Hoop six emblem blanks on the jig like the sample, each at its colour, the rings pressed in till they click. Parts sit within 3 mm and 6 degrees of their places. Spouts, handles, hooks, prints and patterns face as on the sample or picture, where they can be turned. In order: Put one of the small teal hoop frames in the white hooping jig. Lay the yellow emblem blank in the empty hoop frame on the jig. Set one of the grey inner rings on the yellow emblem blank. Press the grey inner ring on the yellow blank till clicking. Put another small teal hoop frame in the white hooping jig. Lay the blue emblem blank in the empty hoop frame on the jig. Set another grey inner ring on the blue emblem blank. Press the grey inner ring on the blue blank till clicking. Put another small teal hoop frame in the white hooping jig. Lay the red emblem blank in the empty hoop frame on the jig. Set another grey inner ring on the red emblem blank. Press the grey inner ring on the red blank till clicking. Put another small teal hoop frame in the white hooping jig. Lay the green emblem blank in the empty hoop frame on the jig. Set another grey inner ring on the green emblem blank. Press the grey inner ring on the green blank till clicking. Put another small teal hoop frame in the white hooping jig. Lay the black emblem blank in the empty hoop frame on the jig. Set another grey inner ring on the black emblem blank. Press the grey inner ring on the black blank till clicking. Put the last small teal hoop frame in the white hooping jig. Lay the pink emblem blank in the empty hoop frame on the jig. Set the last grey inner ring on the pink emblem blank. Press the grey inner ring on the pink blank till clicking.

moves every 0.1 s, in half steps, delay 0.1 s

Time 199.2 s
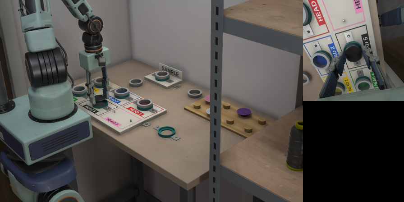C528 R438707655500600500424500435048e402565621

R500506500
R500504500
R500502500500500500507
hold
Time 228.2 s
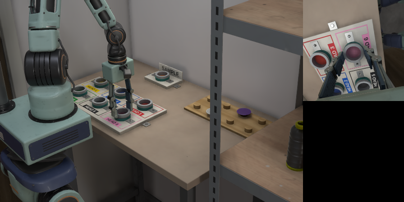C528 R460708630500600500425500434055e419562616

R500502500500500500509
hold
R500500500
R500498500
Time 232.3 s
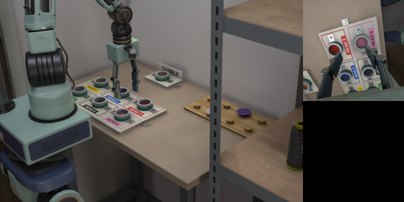C528 R466691637500600500425500434076e414557607

R539448548500500500540
R530462536500500500534
R518472522
R508488508
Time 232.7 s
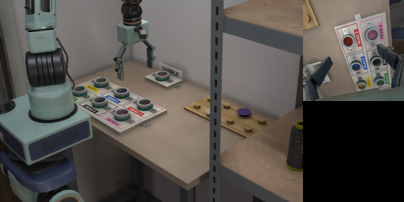C528 R475680647500600500425500434132e414558609

hold
hold
hold
hold
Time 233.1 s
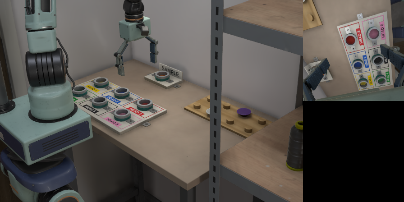C528 R476678648500600500425500434138e415558609

hold
hold
hold
hold
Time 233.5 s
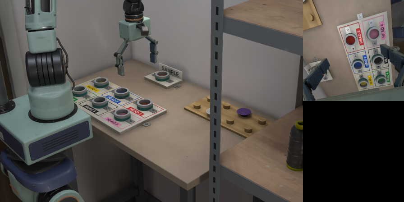C528 R476678648500600500425500434138e415558609

hold
hold
hold
hold
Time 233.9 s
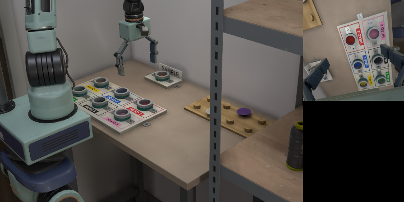C528 R476678648500600500425500434138e415558609

done
